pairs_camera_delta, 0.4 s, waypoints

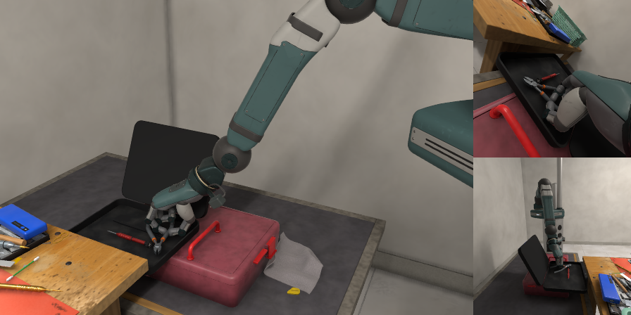R -146 167 943, -12 90 42, -98 -16 8, 0, tips 20 38 105, 19 57 107, 7 45 63. Camera 616, 1 -91 -41

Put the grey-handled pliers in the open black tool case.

position x=+0 y=+0 z=+1 rotation rx=+0.1 ry=+0.0 rz=+0.0 grip=+5 thumb thumb_x=+0 thumb_y=-5 thumb_z=+1 index index_x=+0 index_y=+5 index_z=+0 middle middle_x=+0 middle_y=+0 middle_z=+0
